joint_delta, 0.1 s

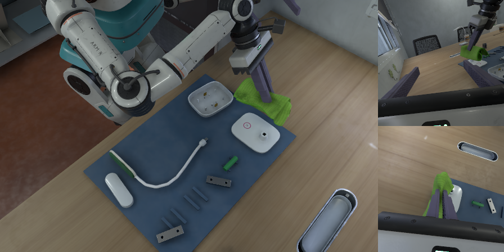R joints 72 28 -65 101 -132 100 68, 577 -136 129, 50 -8 -86, -14 -99 1, 9. L joints -3 7 14 125 70 -60 128, 507 156 158, 75 -65 -7, -66 -75 -8, 128. Torso joints 262. Base. Camera 625 -724 802, -24 50 -83, 90 43 0

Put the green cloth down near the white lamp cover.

R522409480394476479496496 L500500500499502500499500 B500500500
